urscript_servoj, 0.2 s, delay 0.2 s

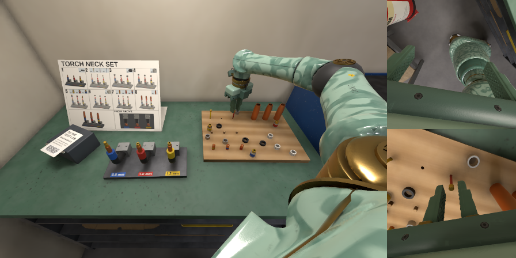R joints 94 72 -94 70 120 -96 37, 483 -577 78, -2 -1 -100, -18 -98 2, 21. L joints 144 65 -109 123 158 -121 98, 383 290 299, 0 0 -100, 0 -100 0, 110. Torso joints 275. Base. Head -40 44. Camera 155 -53 514, 55 -46 -69, -64 -77 0
servoj([1.6366, 1.2629, -1.6472, 1.2132, 2.0993, -1.6838, 0.6389]) # right
rq_move(206) # right
servoj([2.5100, 1.1309, -1.9096, 2.1396, 2.7494, -2.1099, 1.7096]) # left
rq_move(0) # left
set_torso([0.275])
set_base([0.000, 0.000, 0.0000])
set_head([-0.6979, 0.7662])

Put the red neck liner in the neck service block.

servoj([1.6252, 1.2591, -1.6471, 1.2075, 2.0933, -1.6683, 0.6302]) # right
